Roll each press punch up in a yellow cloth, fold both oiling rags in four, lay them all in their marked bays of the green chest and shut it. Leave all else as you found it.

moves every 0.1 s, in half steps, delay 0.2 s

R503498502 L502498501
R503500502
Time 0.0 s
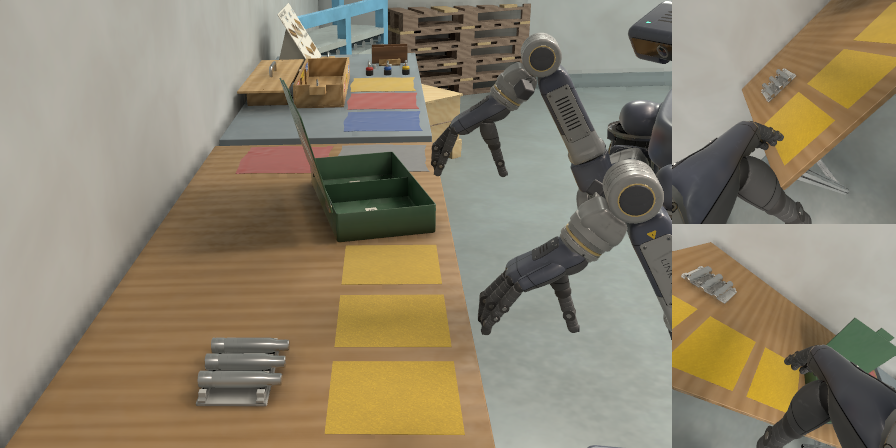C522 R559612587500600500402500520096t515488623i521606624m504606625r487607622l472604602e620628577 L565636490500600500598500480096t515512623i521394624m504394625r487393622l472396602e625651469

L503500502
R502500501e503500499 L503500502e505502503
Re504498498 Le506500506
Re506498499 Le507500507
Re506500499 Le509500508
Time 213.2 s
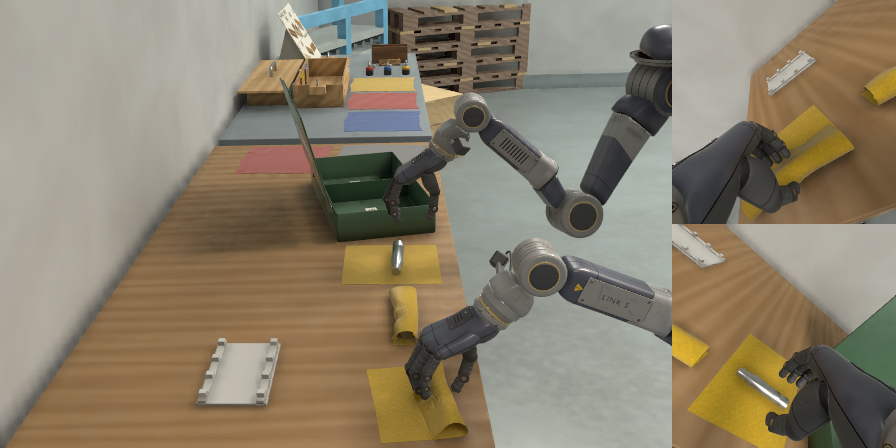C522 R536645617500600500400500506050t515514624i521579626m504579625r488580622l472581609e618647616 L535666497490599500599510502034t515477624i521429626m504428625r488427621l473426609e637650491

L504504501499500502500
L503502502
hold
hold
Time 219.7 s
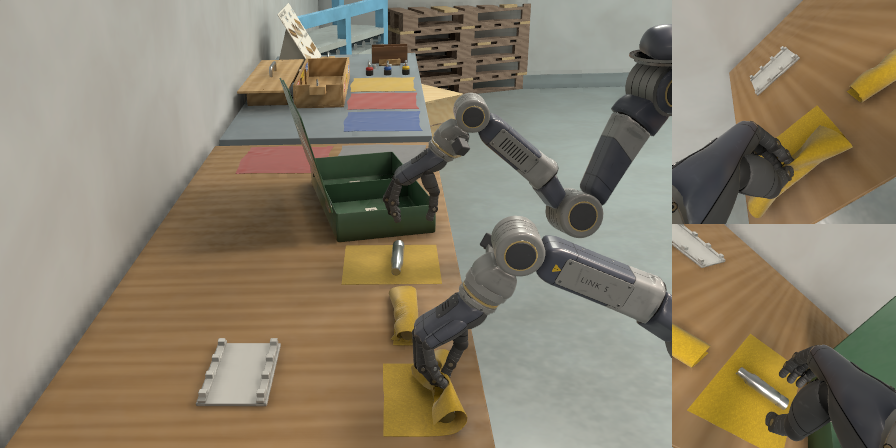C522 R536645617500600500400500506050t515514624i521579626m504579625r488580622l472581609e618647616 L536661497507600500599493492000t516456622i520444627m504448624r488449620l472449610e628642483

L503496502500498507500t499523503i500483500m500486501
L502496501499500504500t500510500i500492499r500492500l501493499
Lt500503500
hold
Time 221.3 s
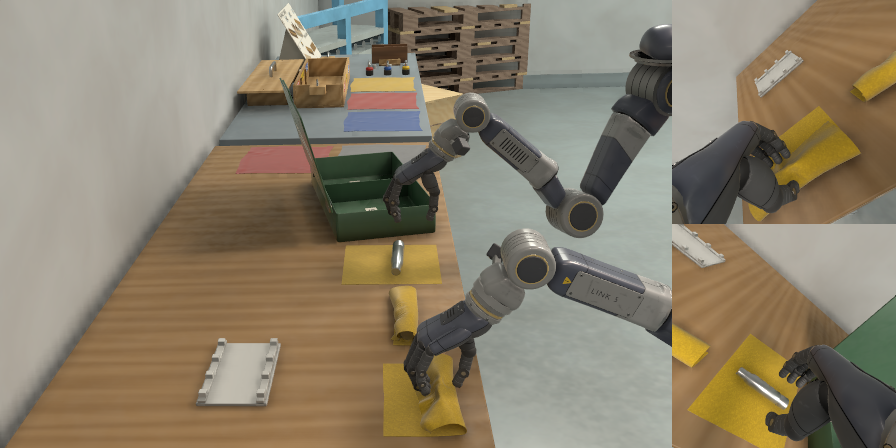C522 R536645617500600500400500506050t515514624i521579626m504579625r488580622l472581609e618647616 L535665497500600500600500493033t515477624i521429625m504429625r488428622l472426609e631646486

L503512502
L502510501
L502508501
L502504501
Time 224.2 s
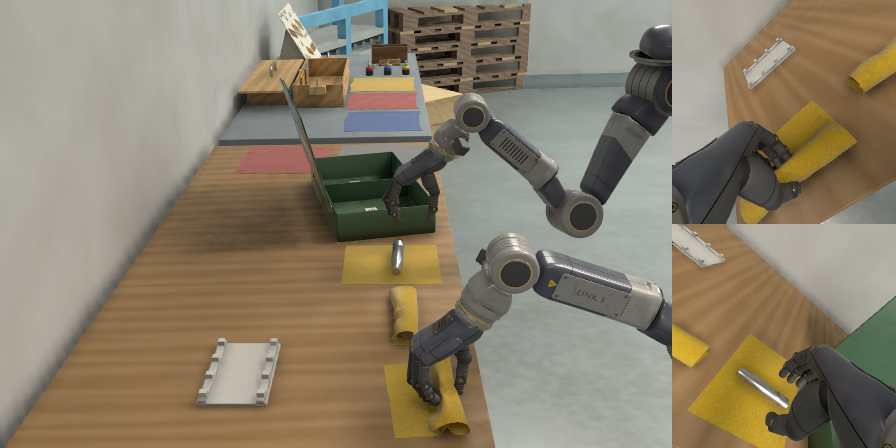C522 R536645616500600500400500506050t515514624i521579626m504579625r488580622l472581609e618647616 L535667497511599499599489491024t517477625i523438626m505440625r487443622l472444609e626642484

Lt502458484i496523491
Lm500512496
Li500525491r500505498l500501500
L502494501499502494500t501459483m501513495l500502500
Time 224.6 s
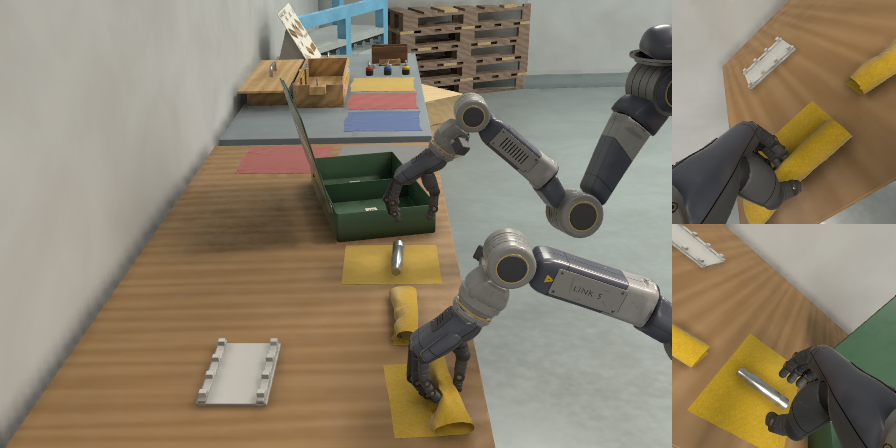C522 R536645617500600500400500506050t515514624i521579626m504579625r488580622l472581609e618647616 L535667497512599499599488492022t518475625i518437627m503440626r488445622l472446609e626641484

L501492503499502487500i502527490
L498490503499502483500
L498490503497504479500t500458483m501514494
L498492503497504479500i489522491l500501500
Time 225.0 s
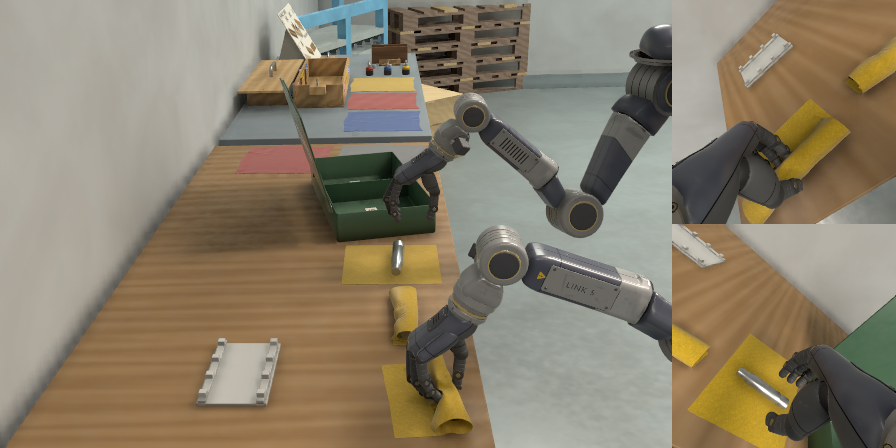C522 R536645617500600500400500506050t515514624i521579626m504579625r488580622l472581609e618647616 L535666497520598498598480490022t521478626i530441627m504441626r487445622l472448609e622638483

L499490502498504477500t500455482
L499488502498504477500i493525490
L498488503497504479500i503528489m502514494r500502499l500501500
L501496503496502481500t500476488i503519492
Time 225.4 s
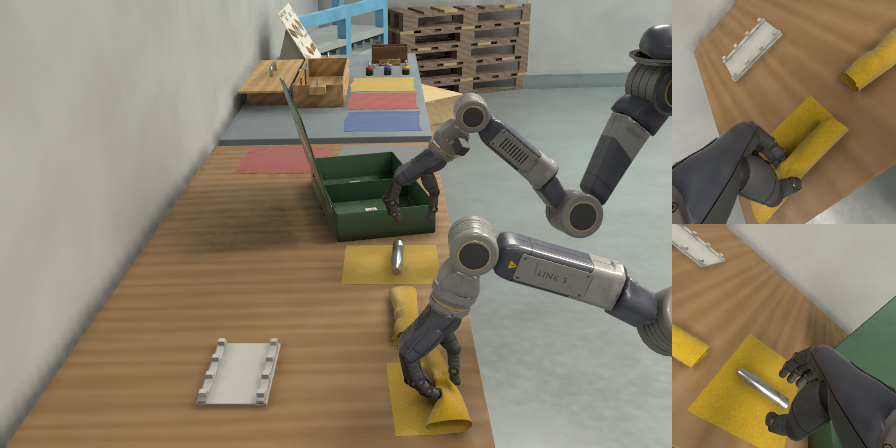C522 R536645617500600500400500506050t515514624i521579626m504579625r488580622l472581609e618647616 L534664497538592495592462488000t520458622i517445625m504451622r488449620l472449609e612630482

L501496503497502483500t498481492i501516494m500501501r500500501l501501500
L501496503497502486500t496489496i500512496m499498502r500499501l501501500
L501496503499502487500t495491497i500512496l500502500
L502496501498502492500t496490496m500500501
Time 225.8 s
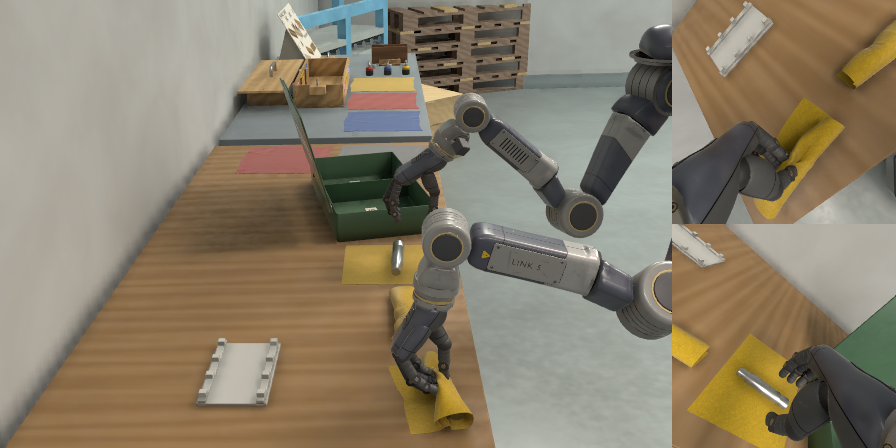C522 R536645617500600500400500506050t515514624i521579626m504579625r488580622l472581609e618647616 L534663497548588492587452487000t521459622i520445626m504452623r488449621l473450609e606625484

L502496501499502494500i500512496m500501500
hold
hold
hold
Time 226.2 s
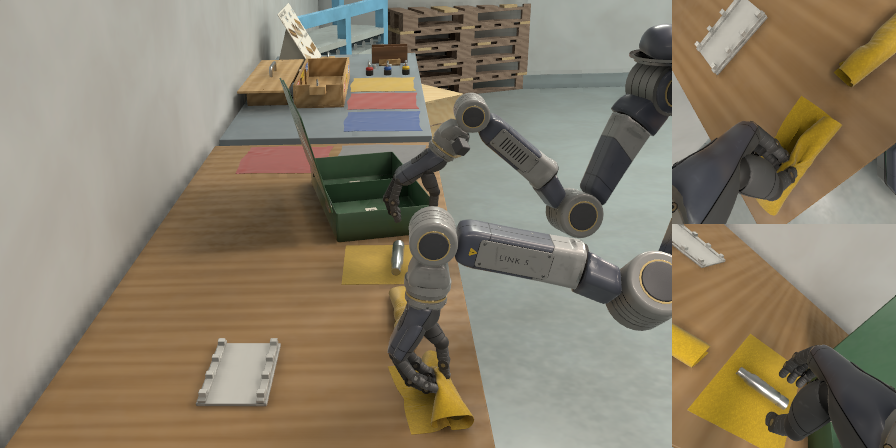C522 R536645617500600500400500506050t515514624i521579626m504579625r488580622l472581609e618647616 L534663497552585491584447486000t520460623i521445626m504451624r488449621l472451609e603623485

L505498503501498503500
L508496503500496507500
L511496502501494513500
L513496502501492517500
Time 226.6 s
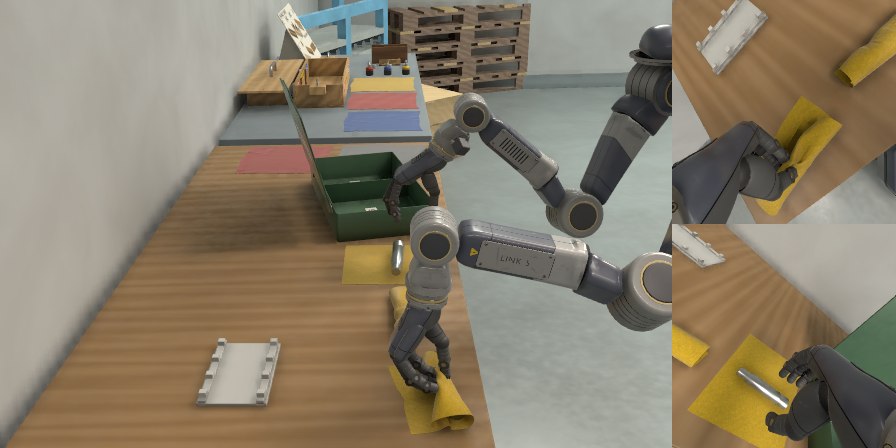C522 R536645617500600500400500506050t515514624i521579626m504579625r488580622l472581609e618647616 L535662497550586492585449488000t520460623i521446626m504451624r488449621l472451609e605624484

L516496501501490520500e537526484
L517496499500488522500
L519496501501488524500
L518496502502488526500t497488496i499512496
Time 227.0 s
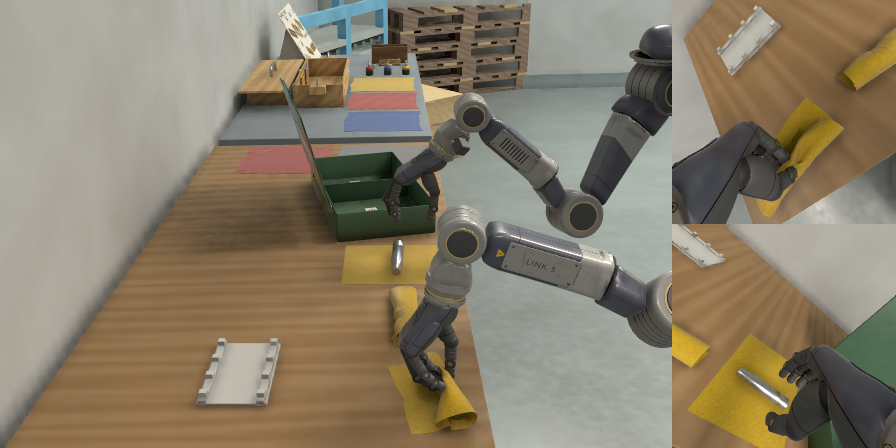C522 R536645617500600500400500506050t515514624i521579626m504579625r488580622l472581609e618647616 L537662497537593496593463494000t520460623i521446626m504451624r488449621l472451609e614630481

L518496502501488524500
L518496502499488523500t497487495i499513495m500502499
L515496503501490520500t497485495i499514495
L513496502502492518500t497485494
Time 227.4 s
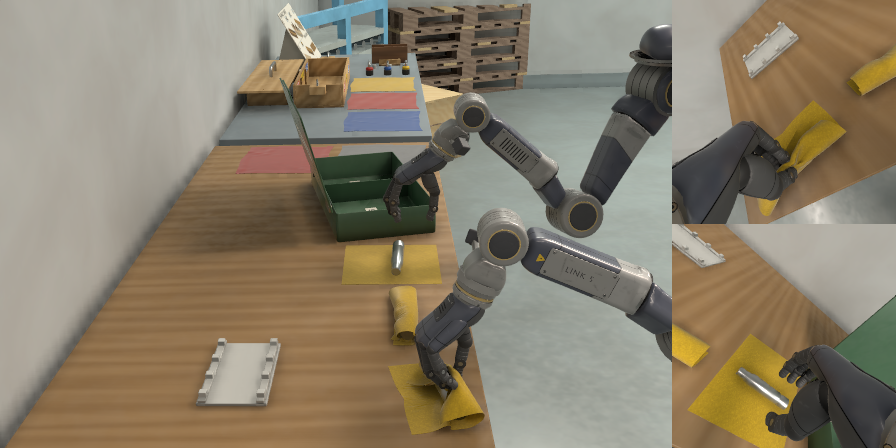C522 R536645617500600500400500506050t515514624i521579626m504579625r488580622l472581609e618647616 L540662497519598499598481503000t520460623i520446627m504451624r488449621l472451609e625639482

L512498501500494514500t497484493i500515494m501502499
L509498501501494510500t498483493i500516494m501503499
L506498502501496506500r500501500
Lt497482493
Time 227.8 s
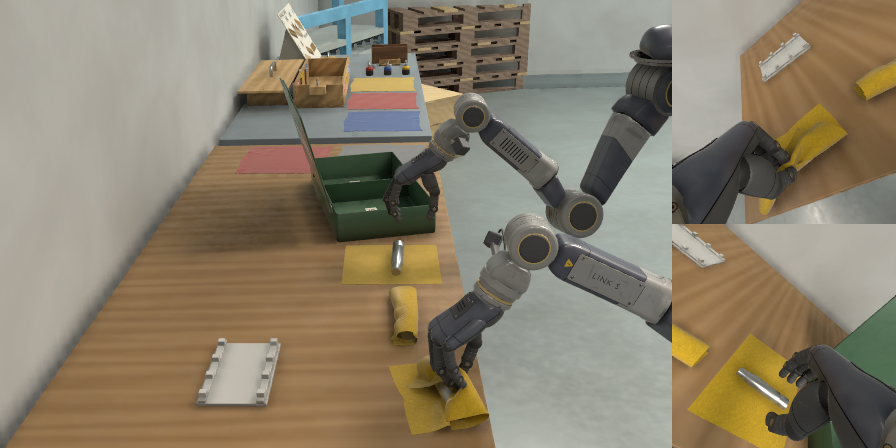C522 R536645617500600500400500506050t515514624i521579626m504579625r488580622l472581609e618647616 L541662497508600501599492508000t520459623i522446627m505452624r488449621l472451609e631644484

Lt497481492i498517493
Lt497480492m500503499r500501500
Lt497480491i497518493
L502496501499500502500t497485494i496513495m500499500r500497500l499496501
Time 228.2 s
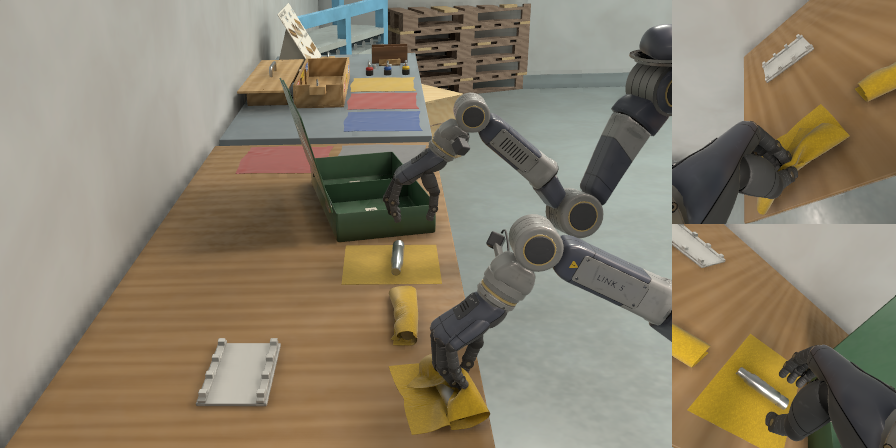C522 R536645617500600500400500506050t515514624i521579626m504579625r488580622l472581609e618647616 L541662497507600501599493509000t521459624i525446627m505453623r488450621l472451609e632645485

L503494502499500504500t497502498i495499498m499488501r500492500l498490501
L503494502498498506500t497516501i496485500m499476503r500481501l499479501
L503494502498498506500t498521501i499482499m500481501r500484501l501479499
L503494502500498507500i498484499m500486500
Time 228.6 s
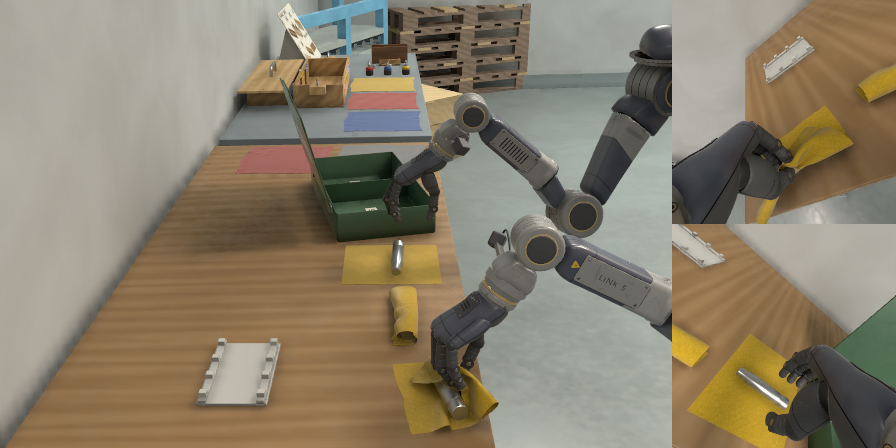C522 R536645617500600500400500506050t515514624i521579626m504579625r488580622l472581609e618647616 L541661497504600500599496509005t516462623i522443626m504441625r488441621l470440610e633646485

L503494502500500507500i498493499r500493500l502493499
L502494501499500504500
hold
hold
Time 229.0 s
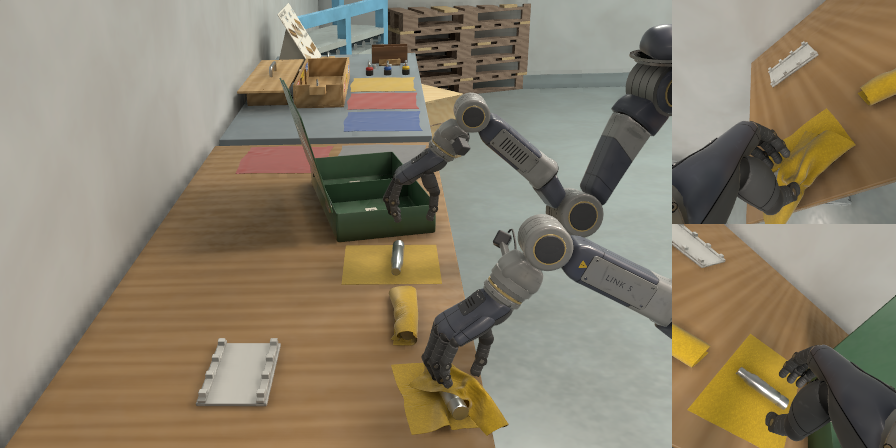C522 R536645617500600500400500506050t515514624i521579626m504579625r488580622l472581609e618647616 L541660497500600500600500510036t515479624i521428625m504428625r488428622l473425609e634647486

hold
L502498504t500499500i500501500m500501500r500502500l500501500
L501496506t500496500i500504500m500504500r500505500l500505500
L498494506r500505500
L496494507t500497500i500504500m500504500r500504500l500505500
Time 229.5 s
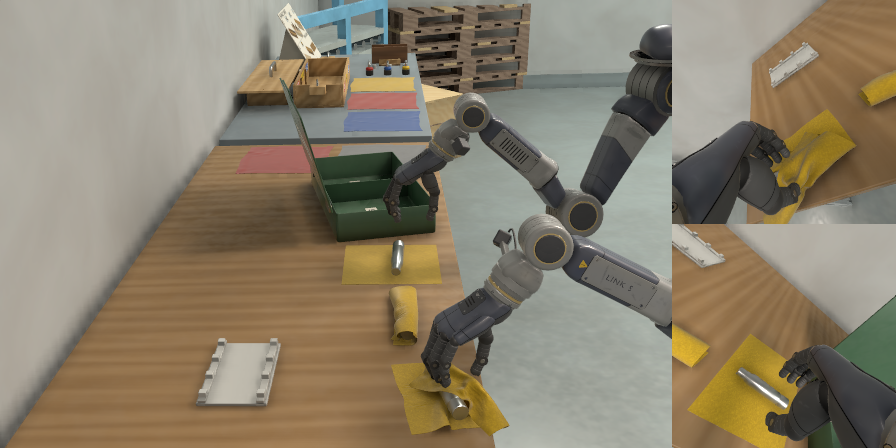C522 R536645617500600500400500506050t515514624i521579626m504579625r488580622l472581609e618647616 L541660498500600500600500510034t515478624i521429625m504429625r488429622l473427609e634647486

L493496510t500497500i500503500m500503500
L494498513
L493498514t500497500
L491500513t500495500i500503500m500501500
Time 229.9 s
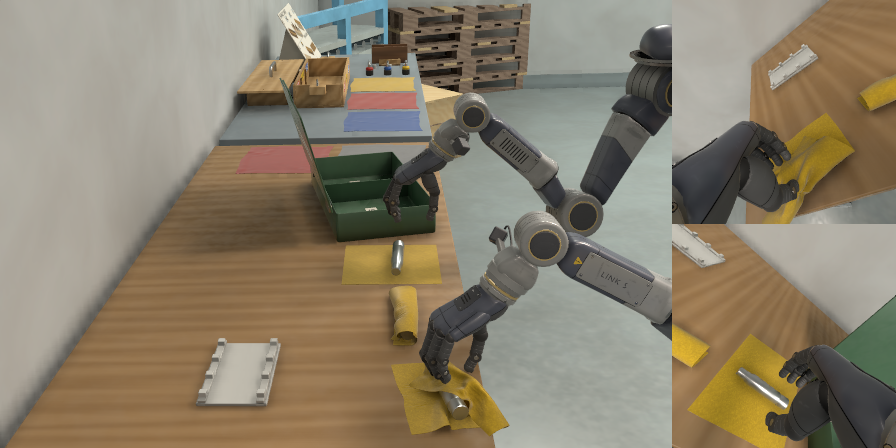C522 R536645617500600500400500506050t515514624i521579626m504579625r488580622l472581609e618647616 L540659499500600500600500510026t515474624i521433625m504433625r488433622l472431609e632646486

L492504512t500499500i500501500
L495506511t500495499i500503500m500502500
L497510508t499501500i500499500m500500501
L499514504e503500499
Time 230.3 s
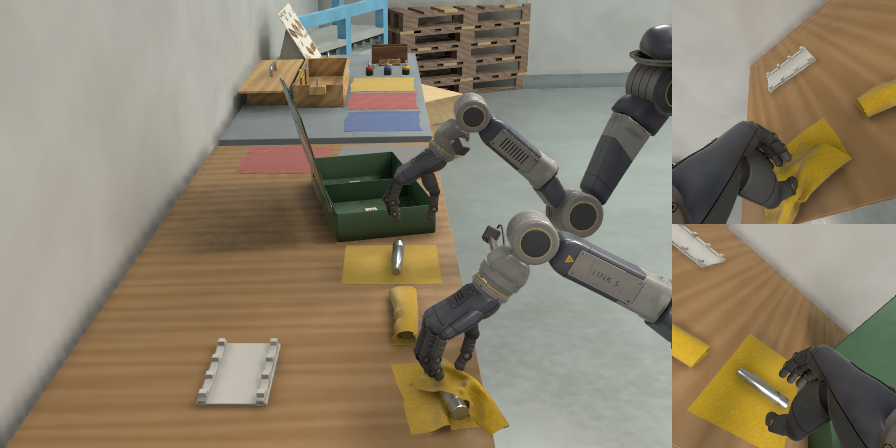C522 R536645617500600500400500506050t515514624i521579626m504579625r488580622l472581609e618647616 L538660502500600500600500510021t516471624i521436625m504435625r488433622l473432609e631646487

L503514502t500503501m500499500
L503512499
L502510501
L503510502
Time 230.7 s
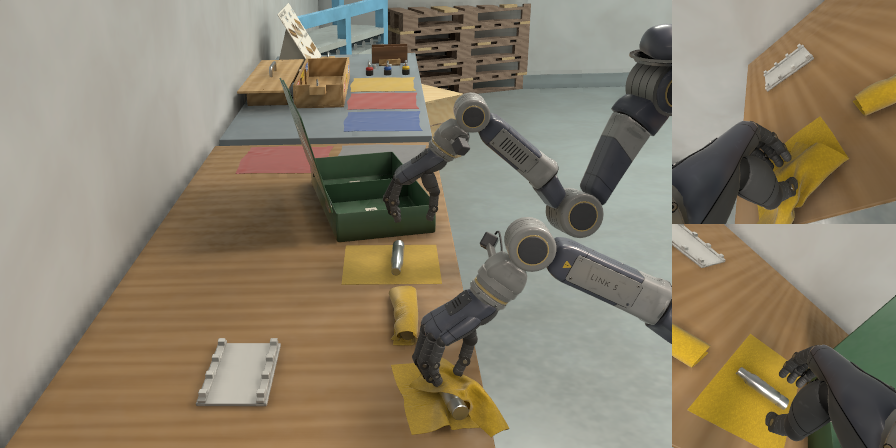C522 R536645617500600500400500506050t515514624i521579626m504579625r488580622l472581609e618647616 L537664502500600500600500510023t515472624i521434625m504434625r488433622l473432609e632647487

L503508502
L502506501
hold
L502502501
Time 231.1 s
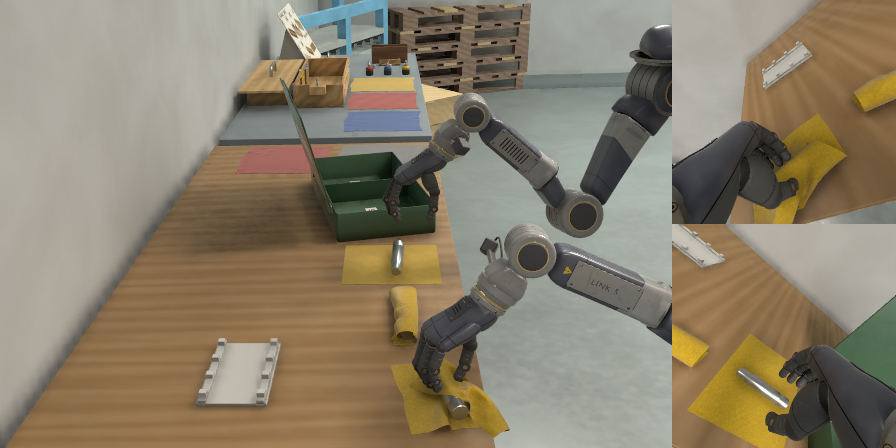C522 R536645617500600500400500506050t515514624i521579626m504579625r488580622l472581609e618647616 L537666502500600500600500510024t515473624i521434625m504434625r488433622l472432609e633647488

hold
Li501501500
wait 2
Lt500495500i500505500m500505500r500505500l500505500
hold
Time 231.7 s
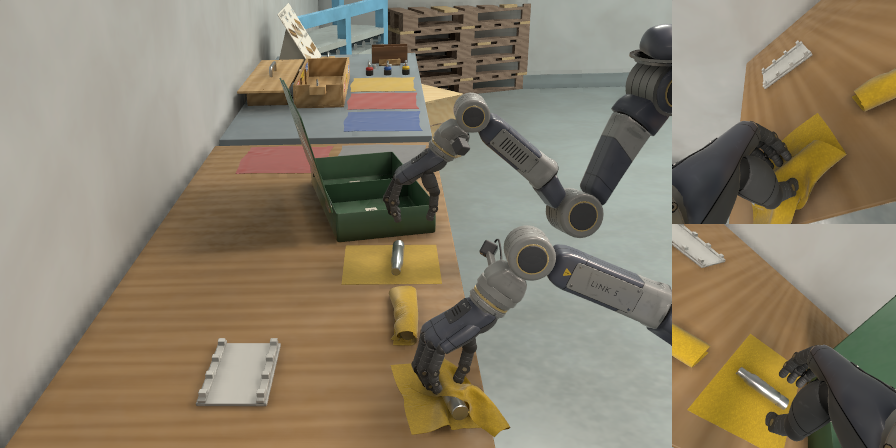C522 R536645617500600500400500506050t515514624i521579626m504579625r488580622l472581609e618647616 L537666502500600500599500510024t515473624i522434625m504434625r488433622l472432609e633648488

Lt500495500i499506500m500505500r500505500l500505500
Lt500498499i499507499m500506499r500505500l500505500
Li500503499m500507499r500505500l500505500
L503502502t500497499m500507499r500505500l500506500
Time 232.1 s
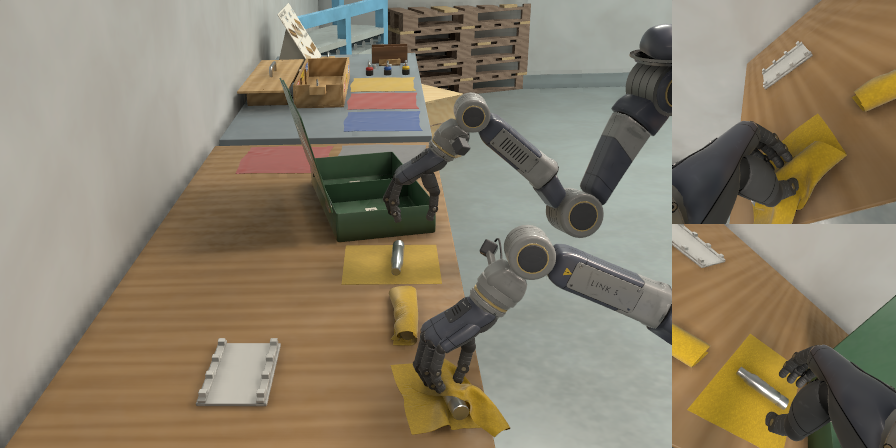C522 R536645617500600500400500506050t515514624i521579626m504579625r488580622l472581609e618647616 L537666502500600500600500510022t515473625i521436626m504437626r488440622l472438609e633647488

Lt500495499i500503499m500502499l500503500
Lt500491498i500505499m501502498
L503500502t500497499i500505500m501503499r500506500l500506500
Lt500496500i500501500m500502500r500502499l500503500
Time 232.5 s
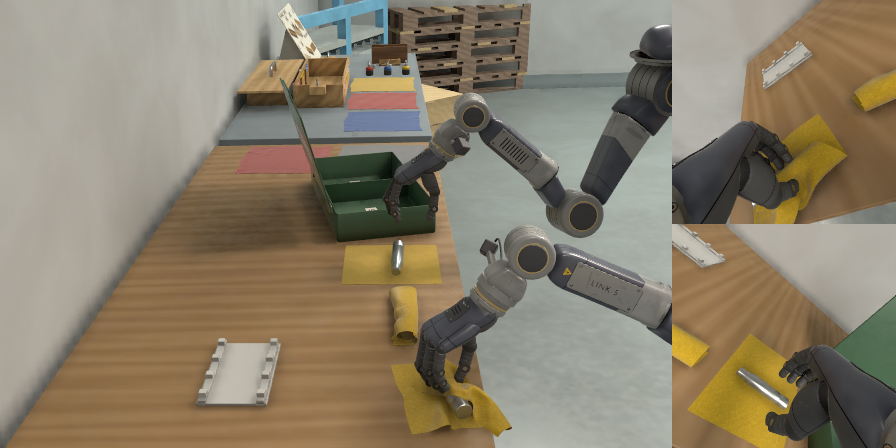C522 R536645617500600500400500506050t515514624i521579626m504579625r488580622l472581609e618647616 L537666502500600500600500510021t515474625i521438626m504439626r487443622l472443609e633647488

L503498502t500492498i499503498m500503499r500501499l501498500
L503498502t500487498i499505498m500503499r500500499l501497500
L502496501t501487497i500506498r500501500
L502494501t501488497m500504499
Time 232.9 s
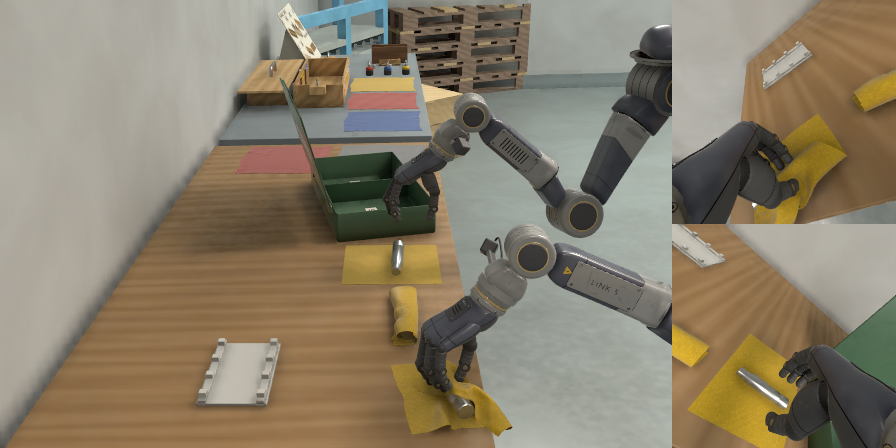C522 R536645617500600500400500506050t515514624i521579626m504579625r488580622l472581609e618647616 L537665502500600500600500510018t515472625i521438625m504440626r487444622l473444610e633647488

L501496503t500491498i500504499m500503499
L501496503
L502496501t500495499i500502500m500502499
L502496501t500495499i500502500r500501500
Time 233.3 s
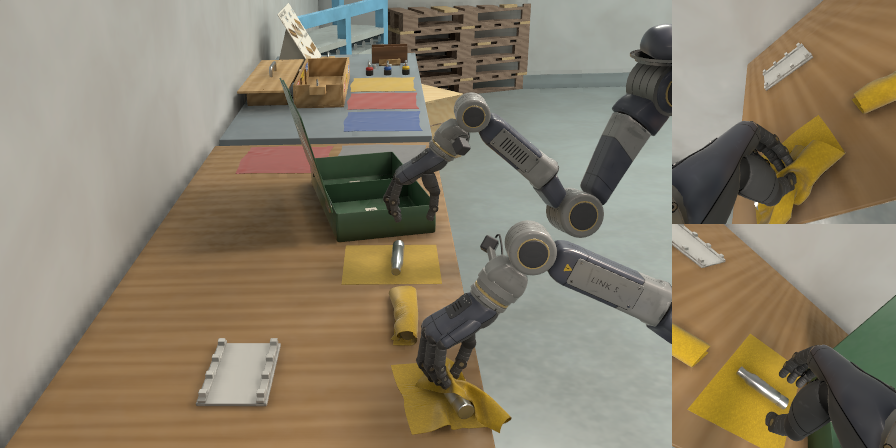C522 R536645617500600500400500506050t515514624i521579626m504579625r488580622l472581609e618647616 L537664502500600500600500510007t515464623i521442624m504442625r487445622l473444610e632647488

L502494501t500494498i500503499m500502499l500501500
L502494501t500494498i500503499m500502499r500502500
L502494501m500502500l500502500
L502494501
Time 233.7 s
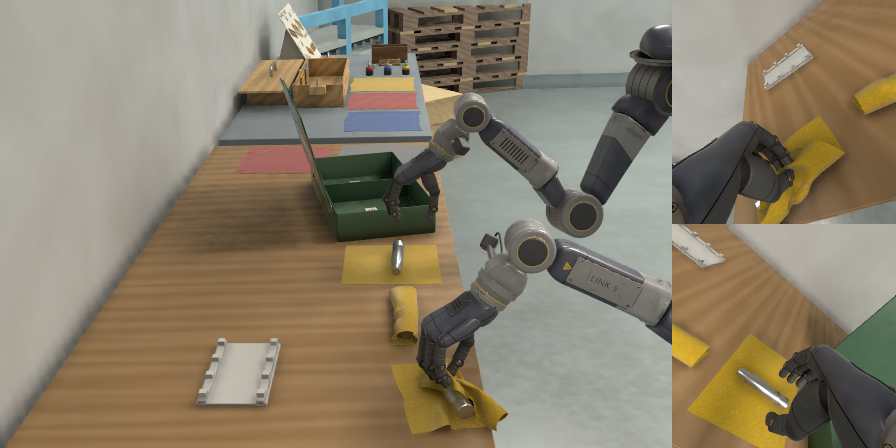C522 R536645617500600500400500506050t515514624i521579626m504579625r488580622l472581609e618647616 L537663502500600500600500510000t516460622i521445624m504444624r487447622l473444610e632647487

L502494501
Li499503500
L502496501
Lt501496499m500502500r500501500
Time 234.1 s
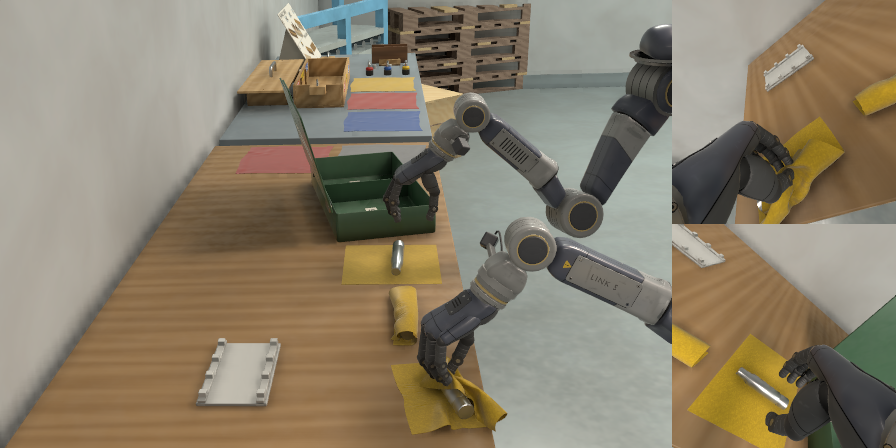C522 R536645617500600500400500506050t515514624i521579626m504579625r488580622l472581609e618647616 L537663502500600500600500510000t515460622i521445624m504445624r487448622l473446610e631646487

Lt501495499i500504499l500501500
Lr500501500
Lt501494498m500502499r500501500l500502500
Li500505498m500503499r500502500
Lt502487495i500509497m500505498
Lt503481492i499512495m501506497
Lt503479491i499512495
Lt503479490i499513494m501506497
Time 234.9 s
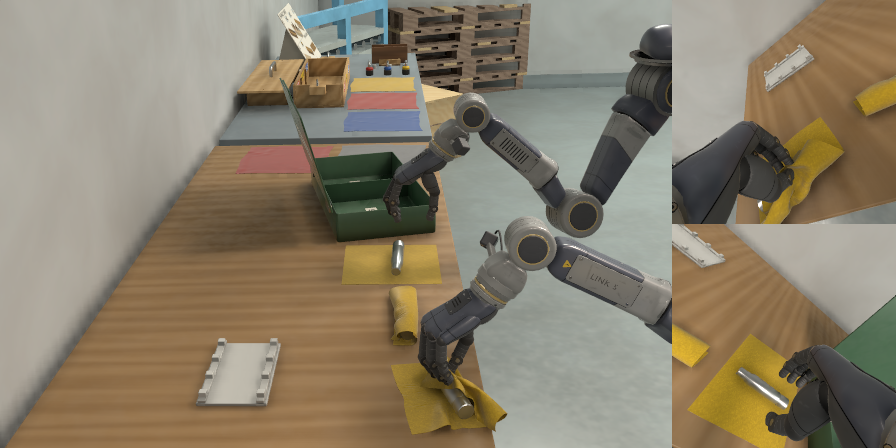C522 R536645617500600500400500506050t515514624i521579626m504579625r488580622l472581609e618647616 L537662502500600500600500510000t515459622i521445625m504447624r487450622l472448610e631646487

Lt503478490i499514494l500501500
Lt503477489i499515494m500507497
Lt503476489i498516494
Lt503475488i498517493m500508497r500501500
Lt504474487i498518492m500509496l500501500
L503496502t504473486i500519491r500502500
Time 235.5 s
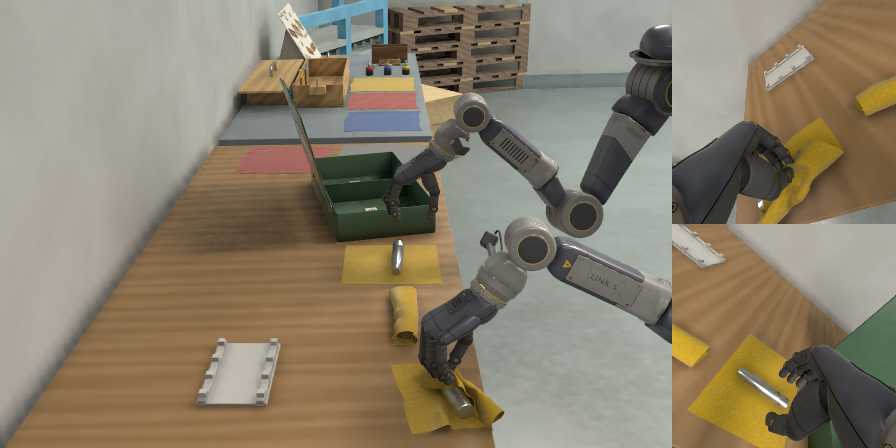C522 R536645617500600500400500506050t515514624i521579626m504579625r488580622l472581609e618647616 L537663502500600500600500510000t515458622i520444626m504448625r487451622l472449610e631646487

L508496503499500504500t505473486
L509494504498500506500i502520492
L514492504499500509500
L518490505499500512500m502509496
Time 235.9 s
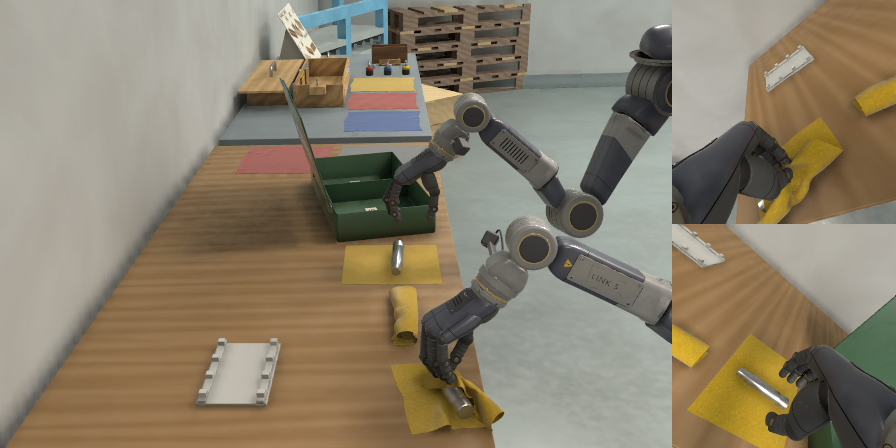C522 R536645617500600500400500506050t515514624i521579626m504579625r488580622l472581609e618647616 L538662502497600500599503510000t514457622i519444626m503448625r487452622l472450610e633647488

L522490507498500513500t505472486l500501500
L524492507498500518500m501510495
L526496508498500521500i500520491
L526500508497500522500i500521491m501510495e556532549
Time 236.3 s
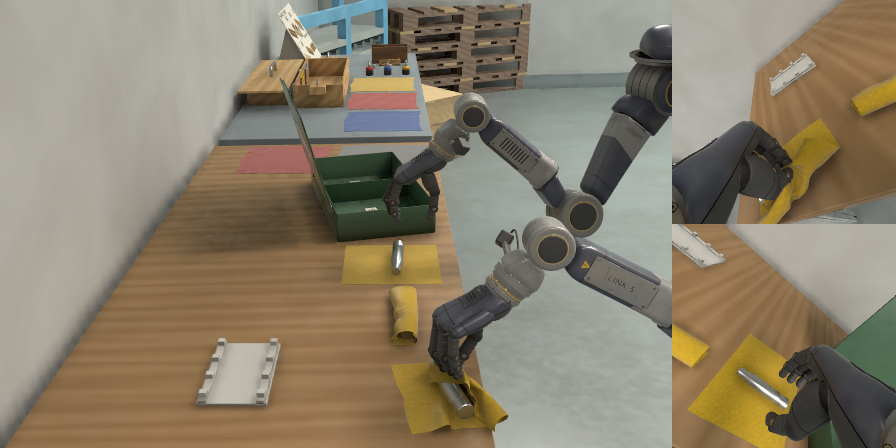C522 R536645617500600500400500506050t515514624i521579626m504579625r488580622l472581609e618647616 L541660503489599499599511510000t515458623i519444626m504448625r487453622l472450610e641652493

L527504506497500522500t504472486
L527506506497500522500
L526506508498500521500m501510495
L524504507499500519500
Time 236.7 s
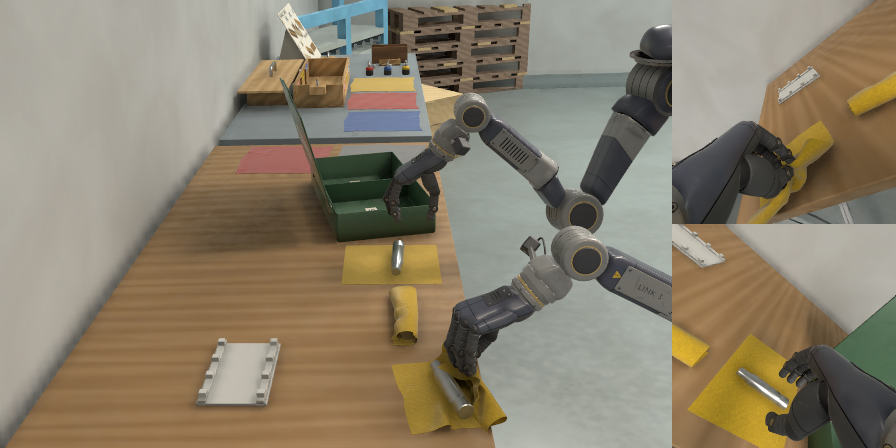C522 R536645617500600500400500506050t515514624i521579626m504579625r488580622l472581609e618647616 L546661504472596497596528510000t516455622i525446626m504448625r487453622l472451610e654660508

L520504506498500518500
L517504504497500515500
L515504503498500511500
L513502502499500509500e504492555
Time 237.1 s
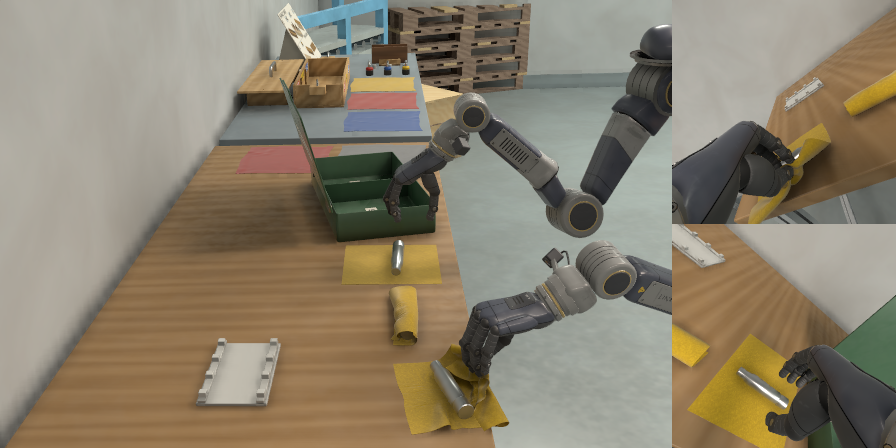C522 R536645617500600500400500506050t515514624i521579626m504579625r488580622l472581609e618647616 L550662505459591496591541509000t516455623i524446626m503448625r487453622l472451610e659662534

L512502501500500507500
hold
L504500501
hold
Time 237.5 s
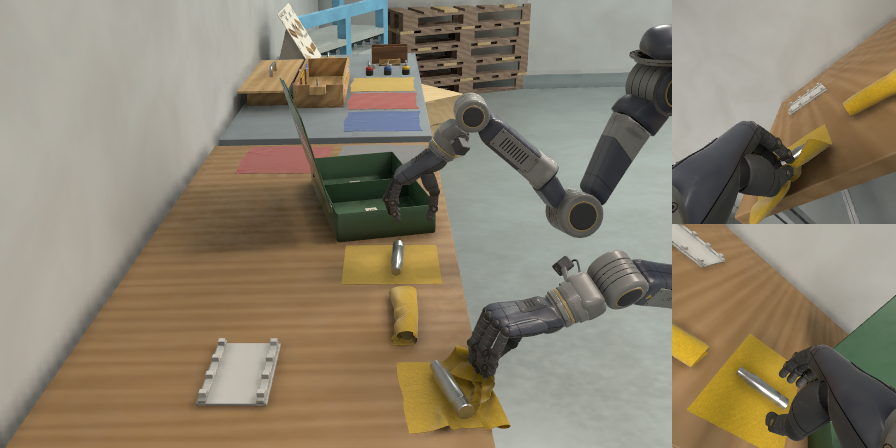C522 R536645617500600500400500506050t515514624i521579626m504579625r488580622l472581609e618647616 L552662505453588495588547509000t516455623i524446626m503448625r487453622l472451610e660661544

hold
hold
L505500503499500504500
L507502504498500506500
L509504508499500509500
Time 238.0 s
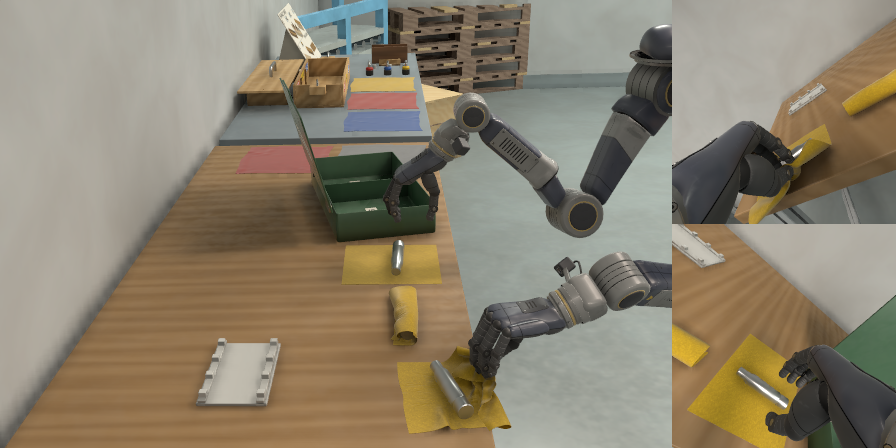C522 R536645617500600500400500506050t515514624i521579626m504579625r488580622l472581609e618647616 L552663505452588495587548509000t516455623i524446626m503448625r487453622l472451610e660660546

L512506508498500513500
L516508508499500516500
L518510509498500518500
L517512511498502518500
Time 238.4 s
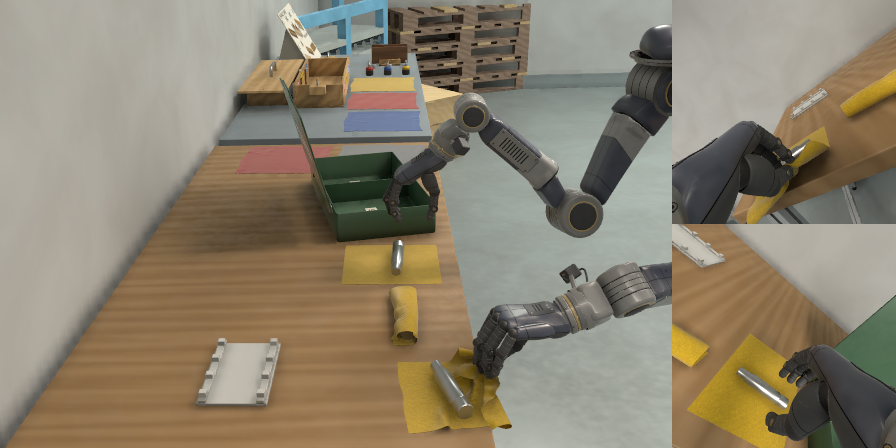C522 R536645617500600500400500506050t515514624i521579626m504579625r488580622l472581609e618647616 L554664507445583494583556508000t516455623i524446626m503448626r487453622l472451610e662657555

L517512511498500518500
L516510508499500516500m502511495
L514508507498500513500
L511506505499500512500
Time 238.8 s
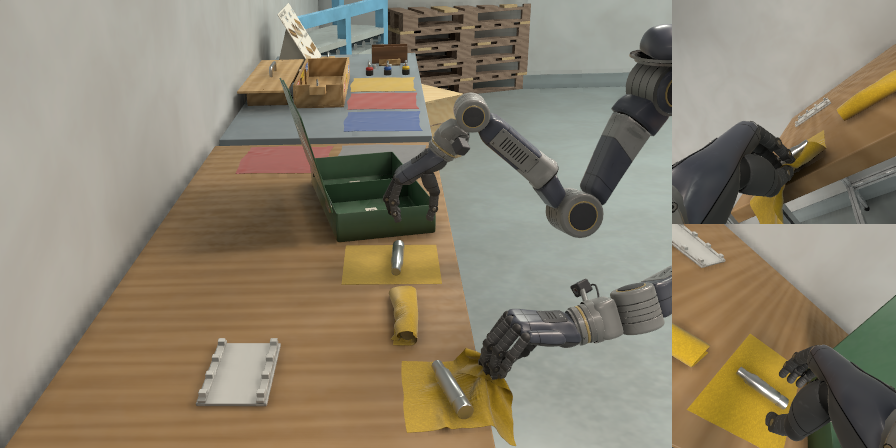C522 R536645617500600500400500506050t515514624i521579626m504579625r488580622l472581609e618647616 L557666509434575493575566507000t516455623i524446626m503448626r487453622l472451610e668653562

L511506505499500509500t503473485
L509504504500500507500
L506502502499500504500
hold
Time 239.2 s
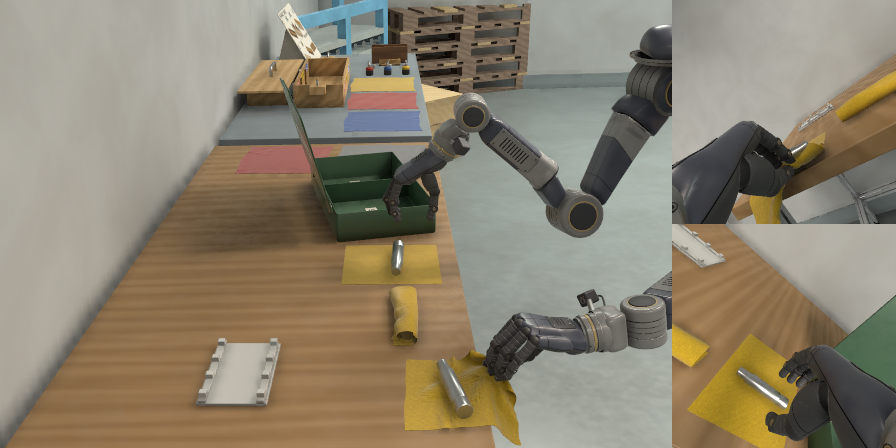C522 R536645617500600500400500506050t515514624i521579626m504579625r488580622l472581609e618647616 L558668510429570493570571507000t516455623i524446626m504448626r487453622l472451610e671651563

L503500502
hold
hold
hold
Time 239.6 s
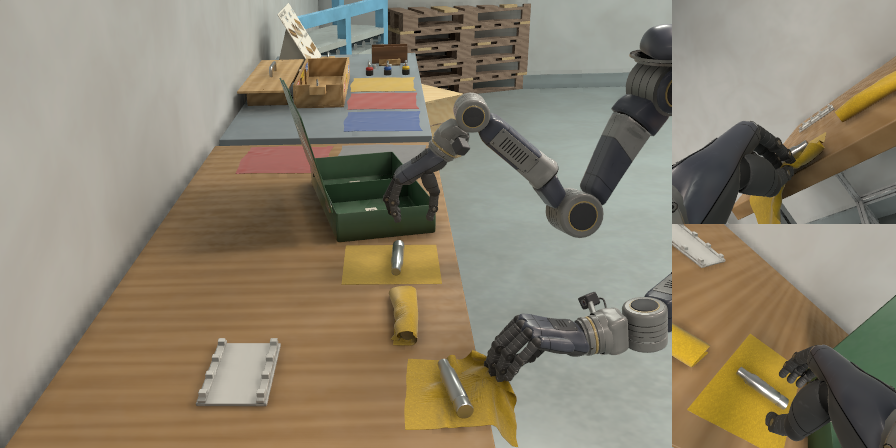C522 R536645617500600500400500506050t515514624i521579626m504579625r488580622l472581609e618647616 L559668510429570493569572507000t516455623i524446626m504448626r487453622l472451610e671651564

hold
L502500501
L502502501
L504504501
L504504501
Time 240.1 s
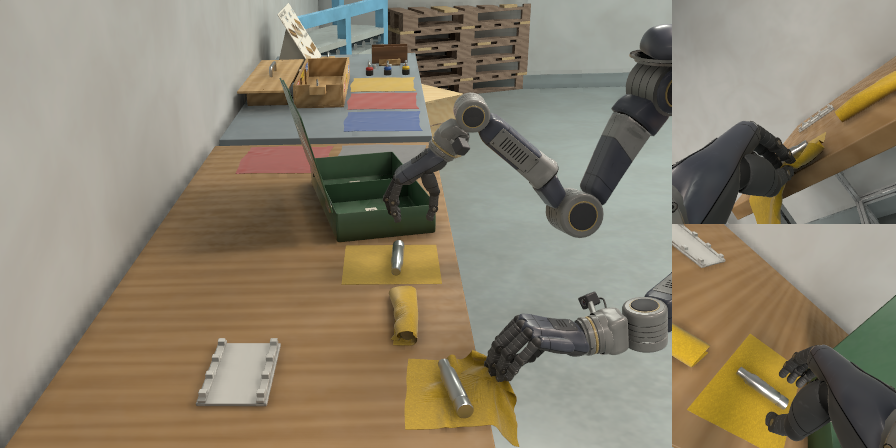C522 R536645617500600500400500506050t515514624i521579626m504579625r488580622l472581609e618647616 L559668510429570493569572507000t516455623i524446626m504448626r487453622l472451610e671651564

L504504501
L504504501
hold
L502502501
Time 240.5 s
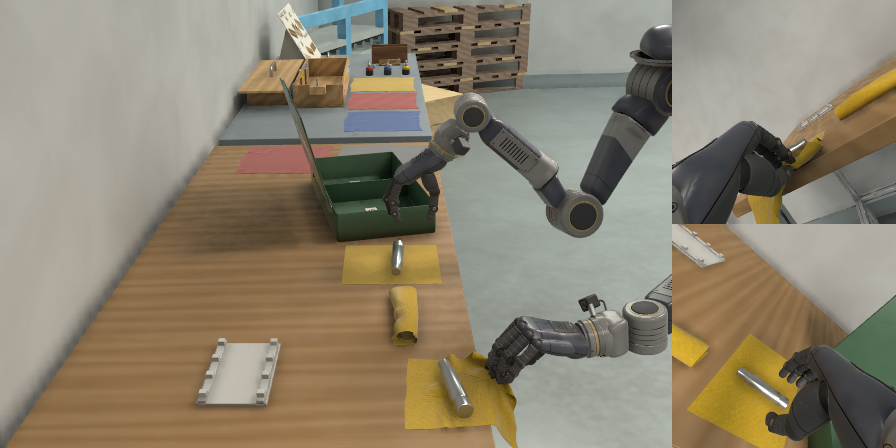C522 R536645617500600500400500506050t515514624i521579626m504579625r488580622l472581609e618647616 L559669510429570492569572507000t516455623i524446626m504448626r487453622l472451610e671651564

hold
hold
hold
Lt503477487i495517492m501508495r500498500l500498500
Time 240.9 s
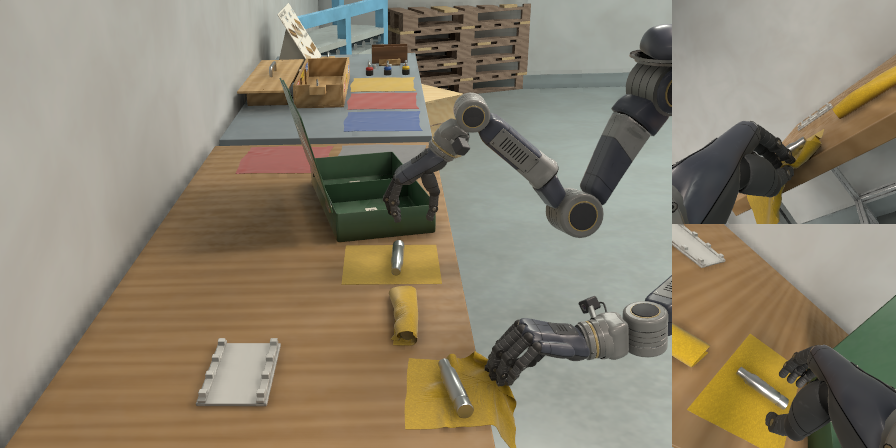C522 R536645617500600500400500506050t515514624i521579626m504579625r488580622l472581609e618647616 L559670510429570493569572507000t516455623i524446626m504448626r487453622l472451610e671651564

Lt501495496i497503497m500495498r500492501l498491501
Lt500521502i499486500m500484500r499475501l498474501
Lt501531503i500475500m500480500r499473501l500473500
Lt500531503i499477500m501484500r501482499l501482499
Lt500515500i499488499m500487499r501491499l502491499
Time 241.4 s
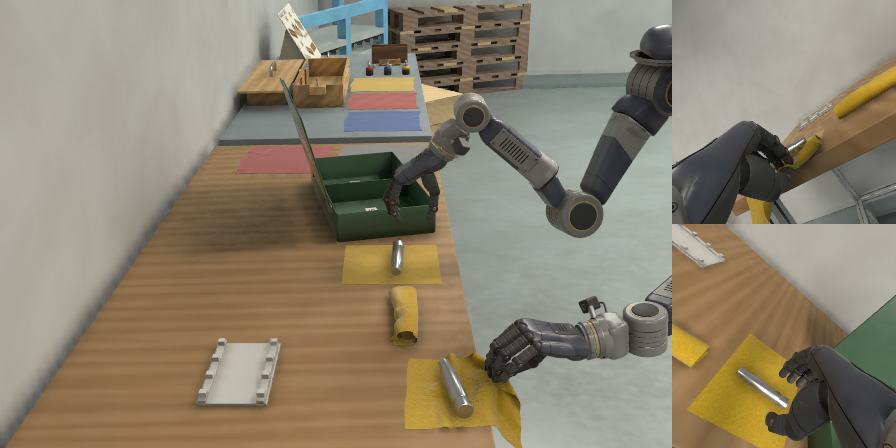C522 R536645617500600500400500506050t515514624i521579626m504579625r488580622l472581609e618647616 L559670510429570493569572507024t515471624i522432626m504433626r486431623l470428611e671651564

Lm500493500r501495499l501495499
Ll501497499
Li500501500
hold
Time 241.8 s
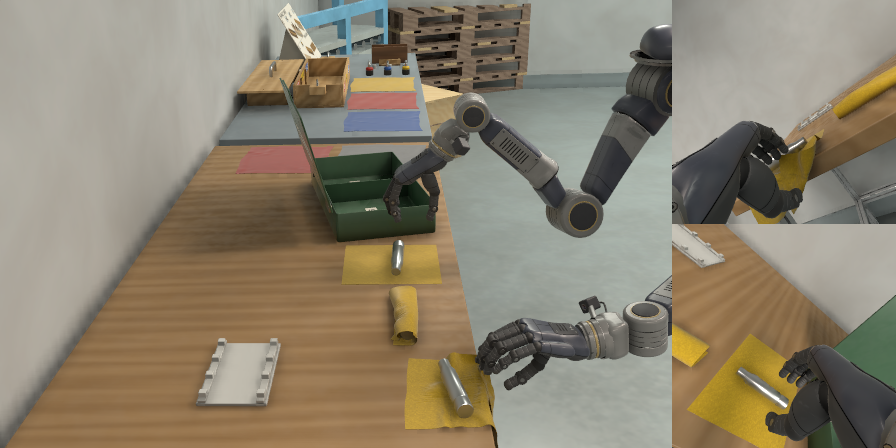C522 R536645617500600500400500506050t515514624i521579626m504579625r488580622l472581609e618647616 L559670510429570493569572507051t515486624i521420625m504421625r488421622l472419609e671651564

L504498501
L507496500501500498500t500499500
L509494501
L510494499501502496500
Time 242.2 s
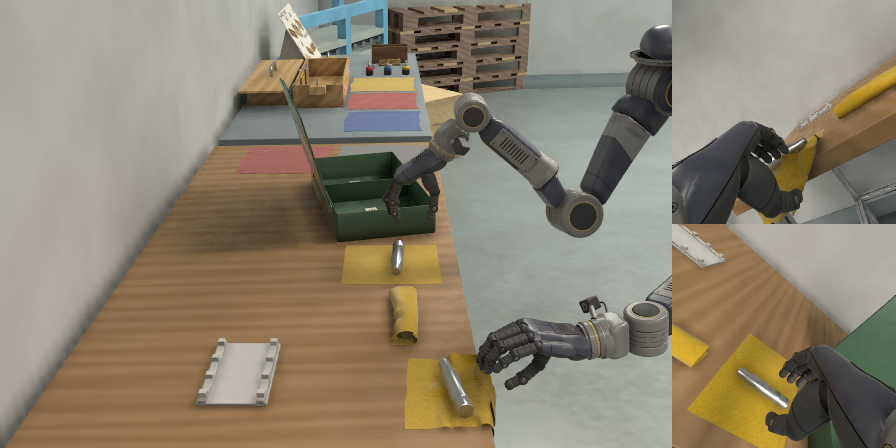C522 R536645617500600500400500506050t515514624i521579626m504579625r488580622l472581609e618647616 L560670510429570493570571507050t515486624i521421625m504421625r488420622l472418609e671651564

L513492499500502493500
L517492497499502490500
L518492498501502491500
L516492498501502491500
